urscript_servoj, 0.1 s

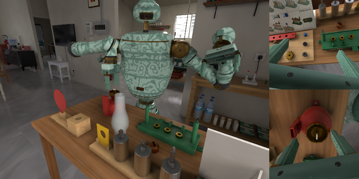R joints 96 25 -82 112 -131 118 136, 426 -58 961, 1 3 -100, -100 -2 -1, 74. L joints 7 51 54 142 120 -129 -145, 383 426 1084, 76 -5 -64, -36 -86 -36, 110. Torso joints 270. Base. Camera 1016 337 1196, -86 -38 -35, -41 91 2
servoj([1.6820, 0.4376, -1.4231, 1.9580, -2.2844, 2.0597, 2.3726]) # right
rq_move(84) # right
servoj([0.1224, 0.8876, 0.9360, 2.4870, 2.1015, -2.2507, -2.5342]) # left
rq_move(0) # left
set_torso([0.270])
set_base([0.000, 0.000, 0.0000])

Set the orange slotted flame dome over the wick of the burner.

servoj([1.7062, 0.5489, -1.4087, 1.9628, -2.2029, 1.9664, 2.0417]) # right
rq_move(93) # right
servoj([0.1225, 0.8886, 0.9355, 2.4874, 2.1015, -2.2504, -2.5330]) # left
set_base([0.000, 0.000, -0.0003])
